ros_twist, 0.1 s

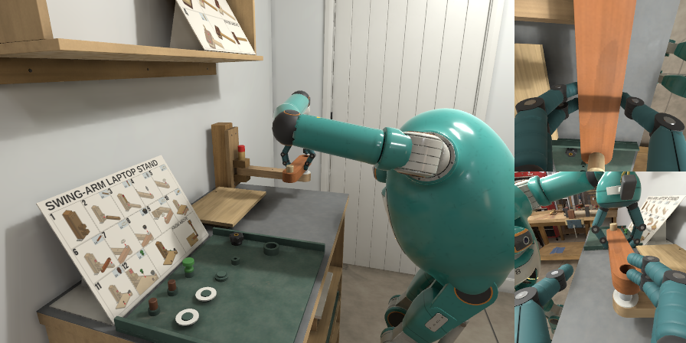R 432 -139 201, -12 98 -17, 99 12 0, 70, tips 0 -44 145, 12 42 147, -12 43 147. L 460 12 172, 3 1 -100, -99 -10 -3, 44, tips 0 30 145, 12 -31 146, -12 -31 146. Base. Camera 39 1124 510, 45 -85 -29, -89 -46 -3

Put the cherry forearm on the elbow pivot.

right_twist: {linear: {x: 0.000, y: 0.001, z: -0.016}, angular: {x: 0.00, y: 0.00, z: 0.00}}
right_gripper: {position: 0.070}
right_thumb: {thumb_x: 0.000, thumb_y: 0.000, thumb_z: 0.000}
right_index: {index_x: 0.000, index_y: 0.000, index_z: 0.000}
right_middle: {middle_x: 0.000, middle_y: 0.000, middle_z: 0.000}
left_twist: {linear: {x: 0.001, y: 0.000, z: -0.021}, angular: {x: 0.00, y: 0.00, z: 0.00}}
left_gripper: {position: 0.029}
left_thumb: {thumb_x: 0.000, thumb_y: 0.000, thumb_z: 0.000}
left_index: {index_x: 0.000, index_y: 0.000, index_z: 0.000}
left_middle: {middle_x: 0.000, middle_y: 0.000, middle_z: 0.000}
cmd_vel: {linear: {x: 0.000, y: 0.000}, angular: {z: 0.00}}
